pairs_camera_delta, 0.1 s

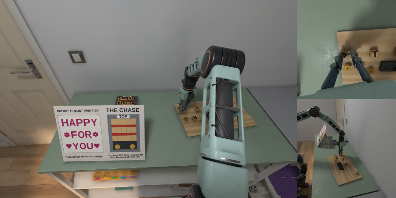R 226 66 953, 0 72 70, 92 -27 27, 29. Base. Camera 1567, 0 -71 -71

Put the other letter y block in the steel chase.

position x=+0 y=-8 z=-8 grip=-6 | base forward=+0 left=+0 turn_left=+0.0
